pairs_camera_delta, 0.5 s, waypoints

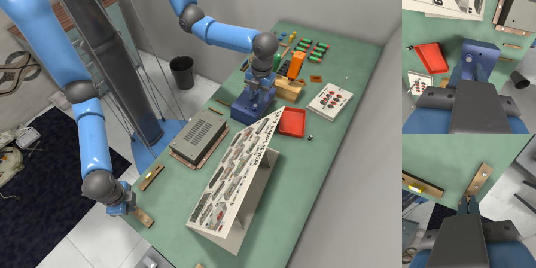R -242 251 726, 9 54 84, 7 84 -55, 8. L 215 -142 811, 10 54 83, -80 -45 39, 30. Base. Camera 780, -9 -54 -83

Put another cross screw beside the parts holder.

R: position x=+2 y=+7 z=+13 grip=-8 | L: position x=+0 y=+0 z=+0 | base forward=+0 left=+0 turn_left=+0.0
